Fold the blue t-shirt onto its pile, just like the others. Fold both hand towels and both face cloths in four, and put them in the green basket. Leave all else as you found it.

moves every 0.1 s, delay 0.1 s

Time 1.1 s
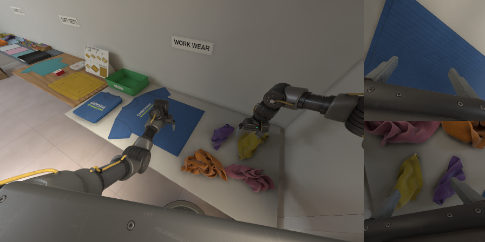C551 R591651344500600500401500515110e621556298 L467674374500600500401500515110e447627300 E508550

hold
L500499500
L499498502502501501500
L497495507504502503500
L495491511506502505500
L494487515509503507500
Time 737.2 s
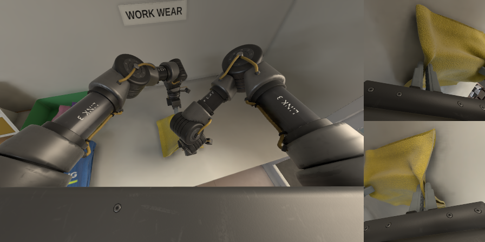C556 R500648313490593536524537410005e538547327 L488648359509595469524468408007e456556326 E500556

R500486500 L499484501498499500500
R501492500500499500500 L499491501
hold
hold
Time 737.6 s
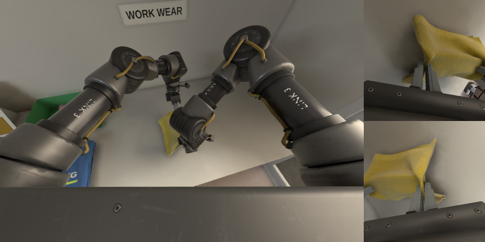C556 R500642314490593536524537411005e538542327 L488642359509594467525466409007e456553327 E500556

hold
hold
hold
hold
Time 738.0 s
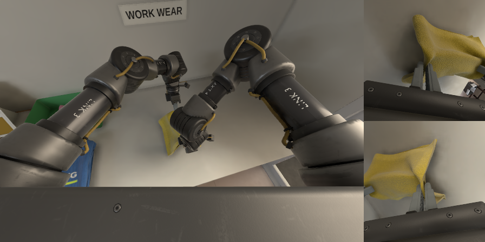C556 R500642314490593536524537411005e538542327 L488642359509594467525466409007e456553327 E500556

R501494500 L500493501
R501487500501498500500 L499486501499498500500
R502480501502497500500 L498478502498497499500
R503476502502496501500 L497475502498496499500
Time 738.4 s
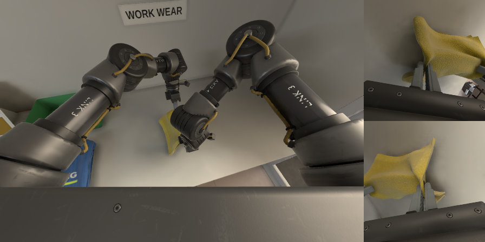C556 R501638314489592537526539412005e539538327 L488637359510593466526464410007e455550327 E500556

R505476504501495501500 L496474503498495499500
R506478505501494500500 L496477503497494499500
R507482507502492501500 L495481504497492499500e492489502
R507485509503489502500 L493484504496489499500e488490502
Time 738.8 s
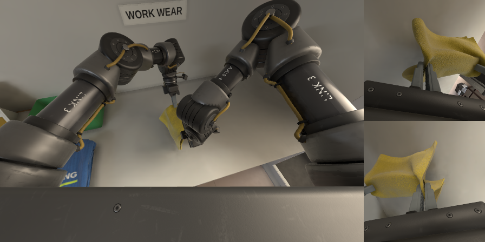C556 R503628317485591538533541415005e547530327 L486628360515592463533460414007e453545327 E500556

R508487511504487502500 L490486504496487498500
R510489513504486502500 L489488504496486498500
R511491516504486502500 L487489505496485497500e473496504
R512493518503486502500 L488491505495486497500e475497504
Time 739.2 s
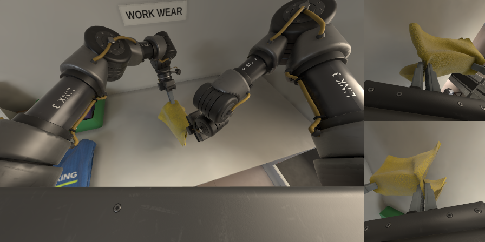C556 R507624322475588539547547425005e566531328 L482624362525589462547454425007e444543329 E500556

R511495519503486502500 L489494506496486497500
R511497519504485503500 L490496506496485497500
R510497521504485504500 L490496507496485497500
R510498523503486504500e558523483 L490497507497485497500e472505500
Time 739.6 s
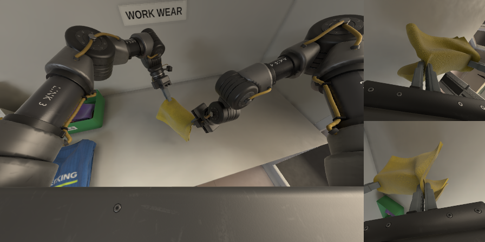C556 R511622330463585537559552439004e590539325 L478622364537585463559448438007e434544330 E500556

R510499525503486504500e551521481 L491498508497485496500e468504500
R509499527503485504500e543519481 L490498509497485496500e471506499
R509499528504485504500e536518482 L490498509497485496500
R509500529504486504500 L492498509497486496500
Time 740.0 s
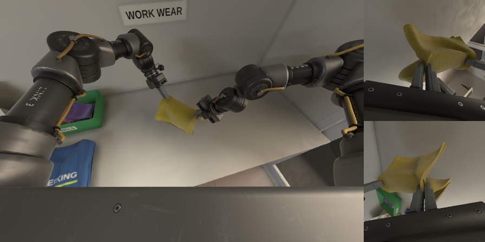C556 R514621341451581532567558454004e608546317 L475621368549581468567442454007e422546330 E500556

R509500529503486504500 L493499510497486496500
R508500530503486504500 L493499511497485496500
R507501530503487504500 L494499511498486496500
R506501529502488504500e502502500 L494500512499487496500
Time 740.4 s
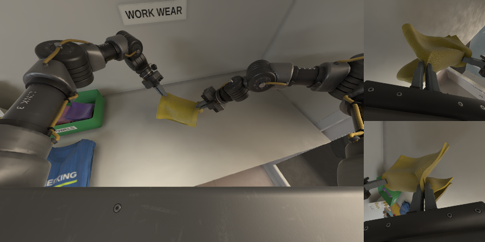C556 R517620354441577524571564470004e614551314 L473620372559577475571436470007e413551329 E500556

R506501529501489503500 L495500512499488497500
R507501530501489503500 L495500512499489497500
R506502530501490503500 L496500513499489497500
R506502530501490503500 L496500514499489497500
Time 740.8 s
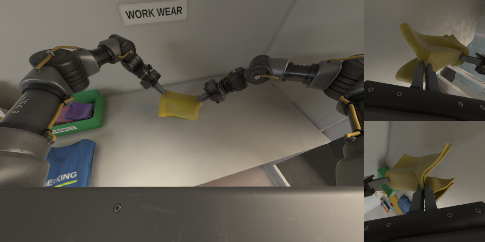C556 R518620366433573515571568483004e611551316 L472620376566573484571432482006e408555327 E500556

R505502530501490502500 L497500515500489497500
R505503531501490502500 L497501515500489497500
R504503532500490502500 L497501515499489497500
R504503531500491503500 L497501516499489497500
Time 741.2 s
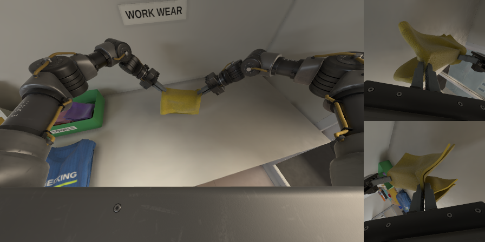C556 R519621378429570505570571494004e601552321 L472621382571570493570429493006e406559326 E500556

R503503526501493502500 L498501513499491498500
R503502519501495501500 L498501510500494499500
R503501511501497500500 L498500505500496499500
hold
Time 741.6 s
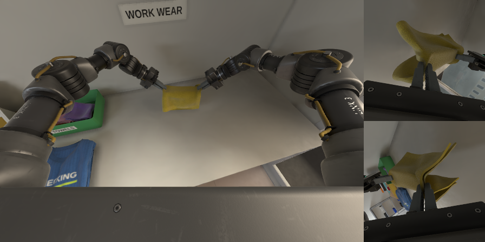C556 R520621386426568500568574500004e591553325 L472621386573568499568427499006e405561326 E500556

hold
hold
hold
hold
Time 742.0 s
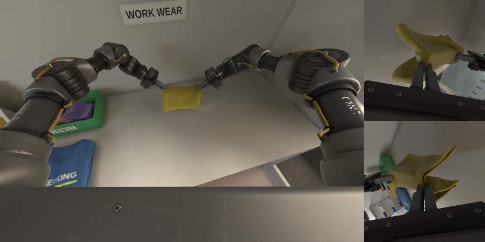C556 R520621387426568500568574501004e591553325 L472621386573568500568427500006e405561326 E500556

hold
hold
hold
hold
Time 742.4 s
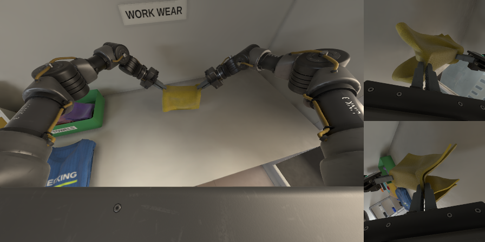C556 R520621387426568500568574501004e591553325 L472621386574568500568426500006e405561326 E500556

hold
hold
hold
hold
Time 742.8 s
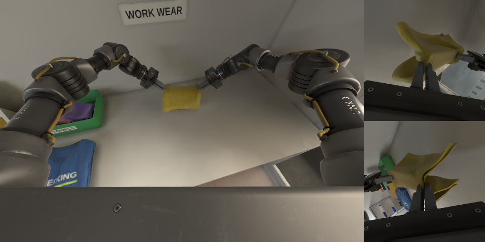C556 R520621387426568500568574501004e591553325 L472621386573568500568426500006e405561326 E500556

hold
hold
hold
hold
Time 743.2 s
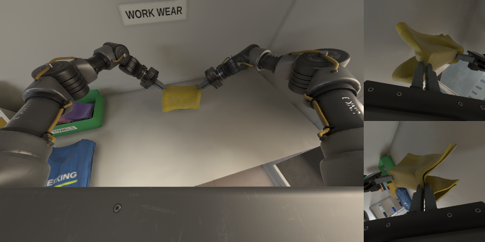C556 R520621387426568500568574501004e591553325 L472621386573568500568427500006e405561326 E500556

R502502501503500499500 L498500501503500501500
R502502502507500499500 L499500502507500501500
R501502503511501500500 L499500503511499500500
R500501504514501500500 L499500504514499500500
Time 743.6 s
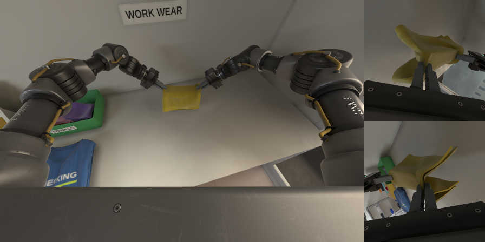C556 R519622387427568506568573507004e594553324 L472622387573568506568427493006e400563324 E500556

R500501504515500500500 L498500504515500500500
R500501505516500500500 L499500504516500500500
R500502505516500500500 L499501504516500500500
R501502504516501500500 L500500504516500500500
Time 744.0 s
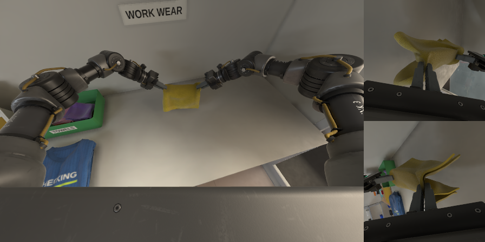C556 R519622389427565520568570523004e600555321 L472622389573565521568431477006e392568320 E500556

R501502504516501500500 L500500503516500500500
R501501504516500500500e511504494 L500500503516500500500
R500501503516500500500 L500500503516500499500
R500501503516500500500 L499501503516499499500
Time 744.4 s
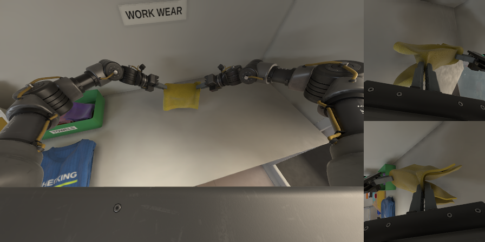C556 R519623391427559535568563538004e605558319 L472623391573559535568438462006e386574315 E500556

R500502503516500500500 L499501503516500500500
R501501504516500500500 L499500504516500500490
R502502503516500500500 L500501503515500500500
R502501503516500500500 L500501502515500500500
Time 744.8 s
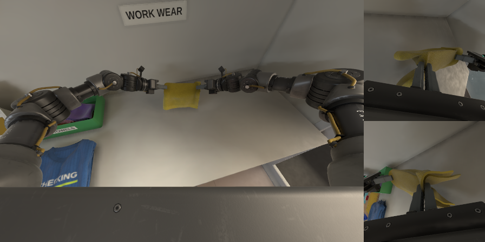C556 R519624392427549547568553551004e608563316 L472623392573549547568447449005e382579311 E500556

R502500501513500500500 L499500502513500500500
R502500501509500500500 L499500501510500500500
R501500501505500500500
hold
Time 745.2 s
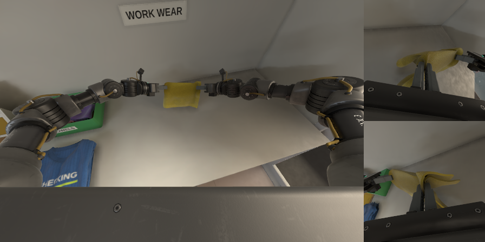C556 R519624393427542553568545558004e610567315 L472624393573542554568455442005e381583309 E500556

hold
L498500500
hold
hold
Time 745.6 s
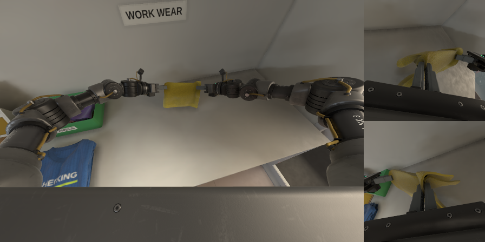C556 R519624393427542553568545558004e610567315 L472624393573542554568455442005e380583309 E500556

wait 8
R501500506507500500500 L500500506507500500500
R501500512513500500500 L500500513514500500500
R501501514516501500500 L500501514517500500500
R501500513517501500500 L500500513517500500500
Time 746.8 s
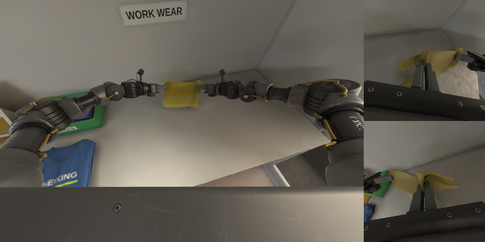C556 R519624396426535558568538563004e608571315 L472624396573535558568462437005e382586308 E500556

R501500510517500500500 L499500510517500500500
R500499508517500500500 L499499508517500500500
R500499506517500500500 L499500506517500500500
R501500505517500500500 L500501504517500500500
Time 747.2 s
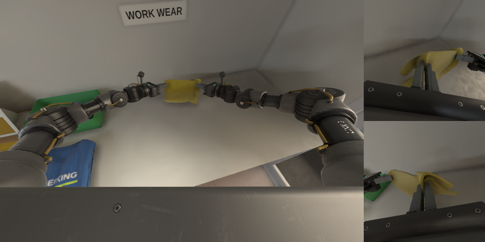C556 R519624400427521565568522570004e606579314 L472624400573521565568478430005e385592306 E500556

R501501503517500500500 L500500503517499499500
R500501502517500500500 L499500502517499500500
R500500501517500501500 L500500501517500500500
R500500501517500501500e485520498 L500500501517500500500
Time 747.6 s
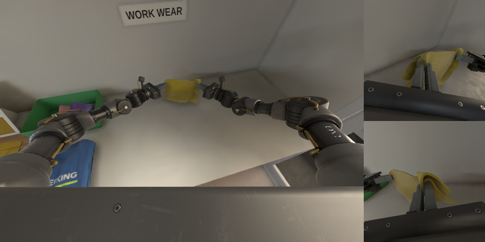C556 R519624402426505568568505573004e601588312 L472624401573505568568496427005e388599304 E500556

R501502499516501500500 L499502500516500500500
R500503498514501500500 L499503498514500500500
R501507494511500500500 L499507494511500500500
R501512489508500500500 L500511489508500500500
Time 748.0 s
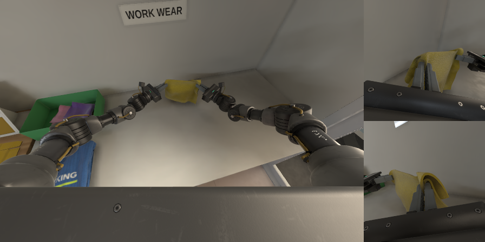C556 R519625401427490567568489573004e596595311 L472625401573490567568511427005e393605303 E500556

R501513485505500500500 L500513485505500500500
R500511482 L500511482
R500509479 L499510478
R501509476 L499509476
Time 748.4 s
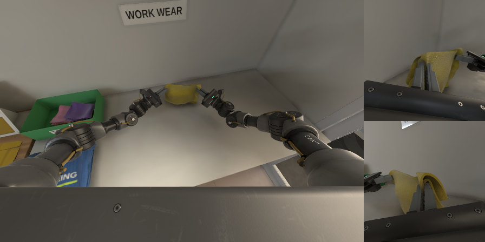C556 R519630395427486567568485572004e596600308 L473630395573486567568515428005e392609299 E500556

R501508475498500500500 L499508475498500500500
R501508475496500500500 L500508475497500500500
R500508474496500500500 L500508474496500500500
R500507475496500500500 L499507476496500500500
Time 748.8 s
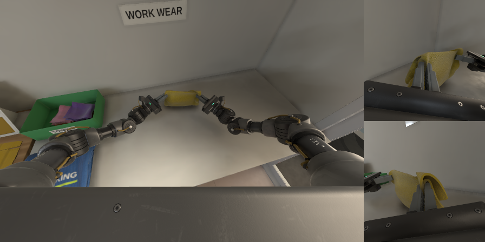C556 R519634385427489567568488572004e603600304 L473634384573488567568513428005e386610293 E500556

R500504484 L499504484497500500500
hold
hold
hold
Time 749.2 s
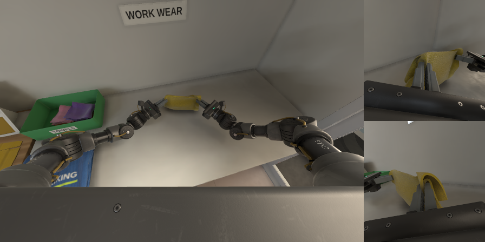C556 R519635379427490567568490573004e605600303 L472635379573491567568510427005e384611291 E500556

hold
hold
hold
hold
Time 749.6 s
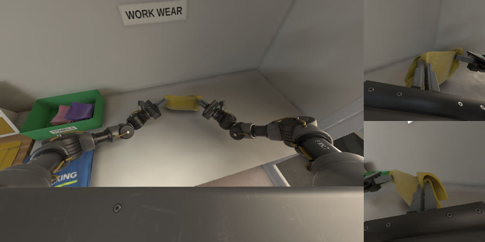C556 R519635379427490567568490573004e605600303 L472635379573491567568510427005e384611291 E500556

hold
hold
hold
hold
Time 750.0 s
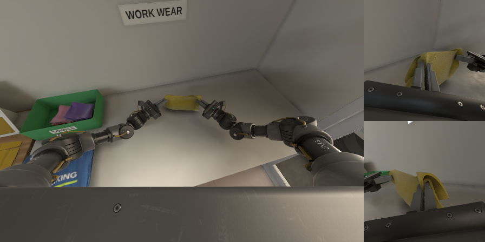C556 R519636379427490567568490573004e605600303 L472635379573491567568510427005e384611291 E500556

hold
hold
hold
hold
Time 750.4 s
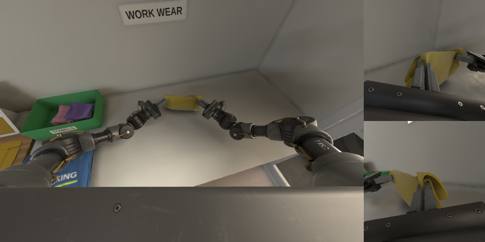C556 R519635379427490567568490573004e605600303 L472635379573491567568510427005e384611291 E500556

hold
hold
hold
hold
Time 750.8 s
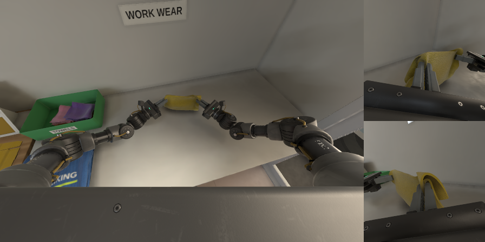C556 R519635379427490567568490573004e605600303 L472635379573491567568510427005e384611291 E500556

R501502495493500500500 L500502495494500500500
R501505491486500500500e513485502 L500504490487500500500
R501505488483500500500e515482502 L499505488484500500500
R500505488484500500500e514483501 L499505489483500500500
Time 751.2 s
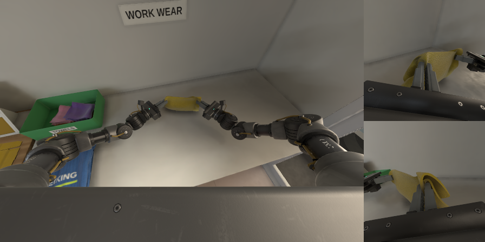C556 R519637376427501568568501573004e609595303 L473637376573501568568499427005e380608290 E500556

R500506488483500500500 L499506490483500500500
R501506490483500500500 L499506490483500500500
R501505490483500500500 L499506490483500500500
R501506490483500500500 L500505490483500500500
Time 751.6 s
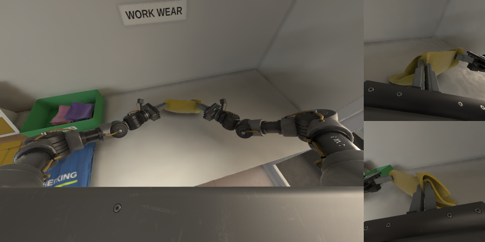C556 R519640372427517566568519571004e614589304 L472639372573517566568482429005e375604290 E500556

R500506490482500500500 L499505490482500500500
R500506490482500500500 L499506490482500500500
R500505491483500500500 L499506491483500500500
R501505491484500500500 L499506491484500500500
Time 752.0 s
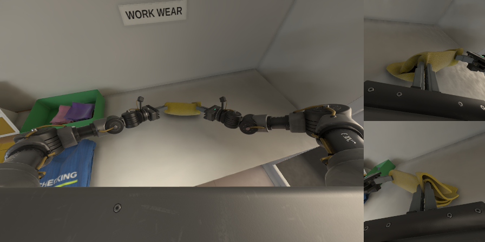C556 R519642368427532560568535564004e617583304 L472642368573533560568465436005e372599292 E500556

R501504494490500499500 L499503495490499500500
R501501498496500499500 L500501498
R501500500499500500500 L500500500499500500500
hold
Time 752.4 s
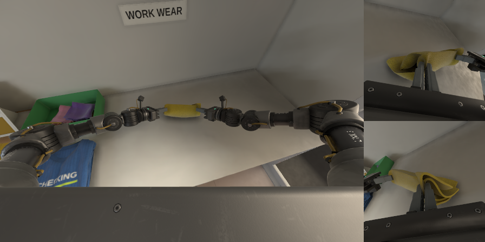C556 R519643366427538556568541561004e617581305 L472643366573538557568459439005e372597293 E500556

hold
hold
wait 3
R500499498494500500500e500490504 L499499499494500500500
R500499497489500500500 L500498497489500500500
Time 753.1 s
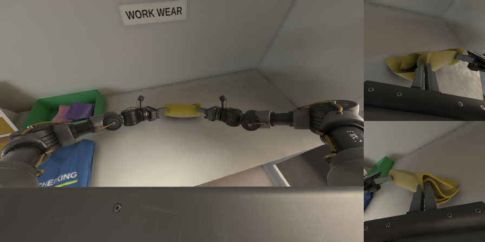C556 R519643366427540555568543560004e617579306 L472643366573540555568457440005e372596293 E500556

R500498497486500500500 L499497497486499500500
R501498496486500500500 L499498496486499500500e500485511
R501497496486500500500 L500497496486500500500
R501498497486500500500 L500498496486500500500
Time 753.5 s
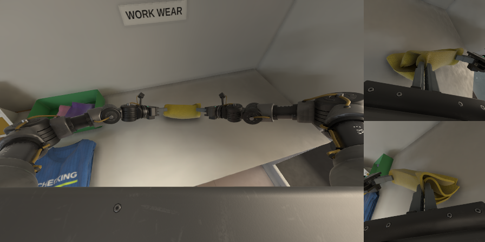C556 R519642365426549546568554550004e617573308 L472642365573550547568447450005e372591297 E500556

R500498497485500500500 L500498497485500500500
R500498496485500499500 L500498497485500500500
R500497496486500499500 L499498496486500500500
R501498496487500500500 L499498496487500500500
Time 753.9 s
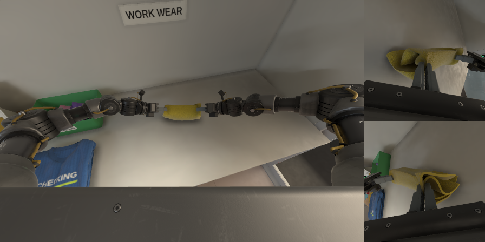C556 R519642363427558535568562538004e616568310 L472641363573558536568438462004e373586301 E500556

R500498498492500500500 L500498498491500500500
hold
hold
hold
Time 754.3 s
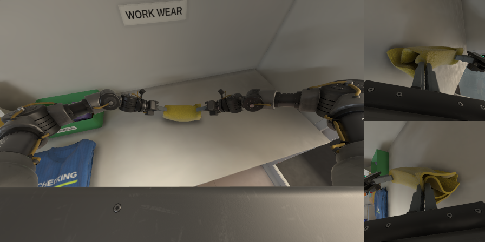C556 R519641363427561531568565534004e615566311 L472641363573561531568435467004e374585303 E500556

hold
hold
R501494498 L499494497
R501489495 L500489495
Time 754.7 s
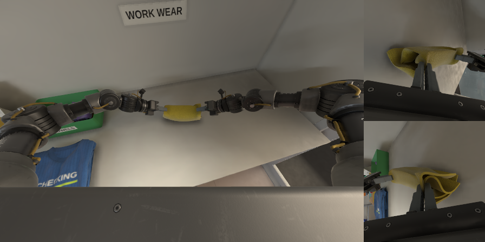C556 R519640362427561531568565534004e616566311 L472640362573561531568435467004e374584303 E500556

R501485493 L500486494
R501487493 L499487494
R500492496 L499491496
R500497499
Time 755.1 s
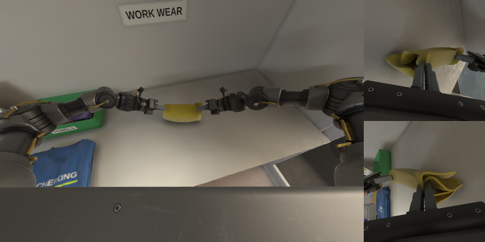C556 R519635360427561531568565534004e618563310 L472635360573561531568435467004e372582303 E500556

hold
hold
hold
hold
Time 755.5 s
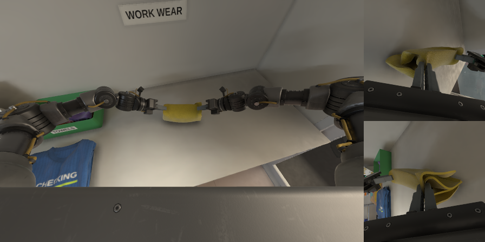C556 R519635360427561531568565534004e618563310 L472635360573561531568435467004e372582302 E500556

hold
hold
hold
hold
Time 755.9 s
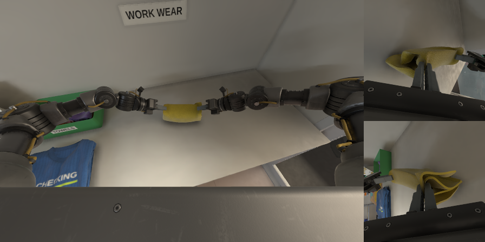C556 R519635360427561531568565534004e618563310 L472635360573561531568435467004e372582302 E500556

hold
hold
hold
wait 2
R501502496e500499500 L500501496
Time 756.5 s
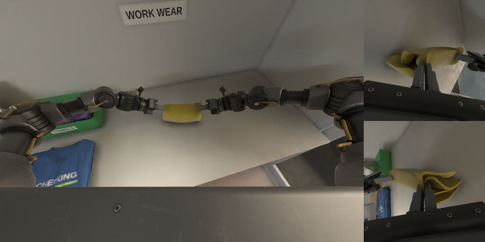C556 R519635360427561531568565534004e618563310 L472635360573561531568435467004e372582302 E500556

R501504491e501500499 L500504491
R500507485 L499507485501500500500
R500509482501501500500 L499509481
R500511480502501500500 L499511480502499500500
